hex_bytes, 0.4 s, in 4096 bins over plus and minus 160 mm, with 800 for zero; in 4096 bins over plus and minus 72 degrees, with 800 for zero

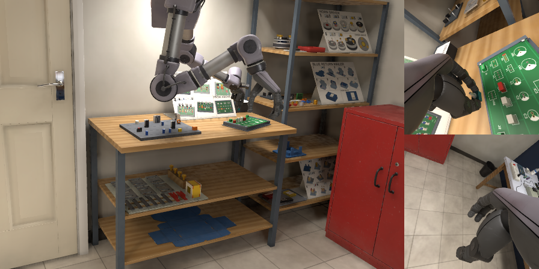R 216 281 1316, -21 98 -5, 98 21 -1, 60, tips 15 9 125, 24 84 126, 5 84 125, -14 85 122, -36 84 110. L 234 466 2269, -9 100 3, -43 -1 -90, 4, tips 15 -33 124, 21 -59 126, 5 -45 63, -12 -43 55, -28 -41 51. Base. Camera 564, 2 27 96, 100 -6 0

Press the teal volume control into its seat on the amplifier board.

8008008008008008005F680080080080080080080080080080080080080080080085375889182D85978DFFF800800800800800800800800800800800800800800800800800800
